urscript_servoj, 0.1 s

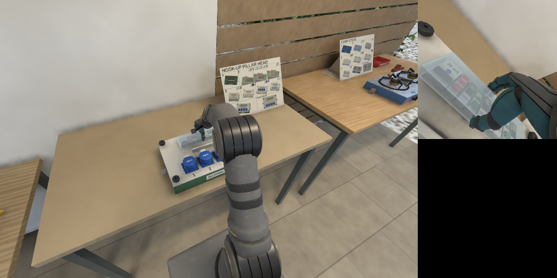R joints 11 31 -5 93 28 23 -36, 590 -102 86, -1 0 -100, 100 -2 -1, 53, tips 12 6 104, 18 71 105, 3 72 105. Torso joints 510. Base. Camera 14 124 665, 64 -30 -70, -43 -90 0
servoj([0.1934, 0.5362, -0.0856, 1.6219, 0.4933, 0.3988, -0.6347])
rq_move(88)
set_thumb([0.012, 0.006, 0.104])
set_index([0.018, 0.071, 0.105])
set_middle([0.003, 0.072, 0.105])
set_torso([0.510])
set_base([0.000, 0.000, 0.0000])

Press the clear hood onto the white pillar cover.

servoj([0.1953, 0.5383, -0.0841, 1.6243, 0.4948, 0.3943, -0.6348])
rq_move(131)
set_thumb([0.012, 0.005, 0.104])
set_index([0.018, 0.070, 0.105])
set_middle([0.003, 0.071, 0.105])
